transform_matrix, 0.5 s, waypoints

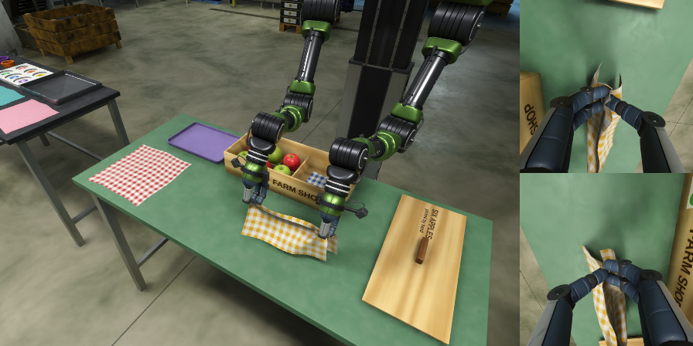R 709 -117 112, -2 0 -100, -100 3 2, 0, tips 0 -5 141, 12 5 144, -12 6 144. L 710 116 110, -2 0 -100, 100 5 -2, 0, tips 0 5 141, 12 -6 144, -12 -8 144. Base. Camera 1264 244 772, -65 -41 -64, -53 85 0
right matrix: -0.034 -0.999 -0.016 0.709 -0.999 0.034 0.001 -0.117 0.000 0.016 -1.000 0.112; gripper: 0.000; thumb: 0.000 -0.005 0.141; index: 0.012 0.005 0.144; middle: -0.012 0.006 0.144
left matrix: -0.048 0.999 -0.021 0.710 0.999 0.048 -0.004 0.116 -0.003 -0.021 -1.000 0.110; gripper: 0.000; thumb: 0.000 0.005 0.141; index: 0.012 -0.006 0.144; middle: -0.012 -0.008 0.144
base: 0.000 0.000 0.000

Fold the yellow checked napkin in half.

right matrix: -0.034 -0.999 -0.018 0.667 -0.999 0.034 0.001 -0.117 0.000 0.018 -1.000 0.074; thumb: 0.000 0.009 0.134; index: 0.012 -0.006 0.138; middle: -0.012 -0.006 0.139
left matrix: -0.048 0.999 -0.024 0.668 0.999 0.048 -0.004 0.116 -0.003 -0.024 -1.000 0.073; thumb: 0.000 -0.008 0.134; index: 0.012 0.007 0.138; middle: -0.012 0.006 0.138
